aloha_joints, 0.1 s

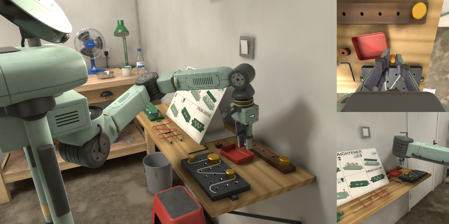R joints -28 104 79 97 80 95 125, 720 -202 99, 12 -3 -99, -28 -96 0, 14. Torso joints 569. Base. Camera 32 -711 536, 54 77 -35, 80 -60 -6
[-0.487, 1.814, 1.385, 1.702, 1.405, 1.653, 2.179, 0.12, 0.569, 0.000, 0.000, 0.000]

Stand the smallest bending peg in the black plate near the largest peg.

[-0.585, 1.801, 1.329, 1.884, 1.368, 1.674, 2.087, 0.06, 0.569, 0.000, 0.000, 0.000]
